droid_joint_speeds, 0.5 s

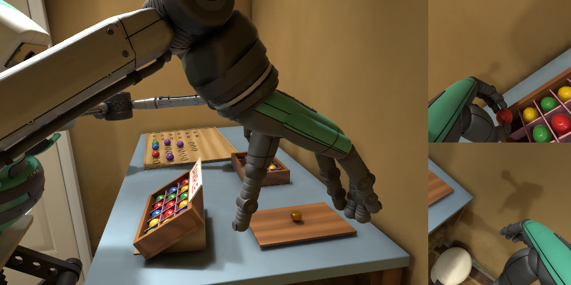R joints 114 82 -75 108 -97 81 -154, 520 -377 216, 0 0 -100, 100 0 0, 96, tips 15 -12 123, 21 106 124, 4 106 125, -13 107 122, -28 104 102. L joints 97 48 -82 69 68 -44 23, 752 304 74, 23 -3 -97, -97 8 -23, 22, tips 15 -27 124, 23 -64 125, 6 -64 126, -10 -42 57, -22 -41 52. Torso joints 170. Base. Camera 379 -637 377, 21 94 -28, 97 -23 -5

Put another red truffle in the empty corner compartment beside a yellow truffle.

[0.00, 0.00, 0.00, 0.00, 0.00, 0.00, 0.00, 0.00, 0.000, 0.000, 0.000, 0.000, 0.000, 0.000, 0.000, 0.000, 0.000, 0.000, 0.000, 0.000, 0.000, 0.000, 0.000, -0.06, -0.03, 0.00, -0.04, 0.00, 0.06, -0.03, 0.92, 0.000, 0.000, 0.000, 0.000, 0.000, 0.000, 0.000, 0.000, 0.000, 0.000, 0.000, 0.000, 0.000, 0.000, 0.000, 0.000, 0.000, 0.000, 0.000]
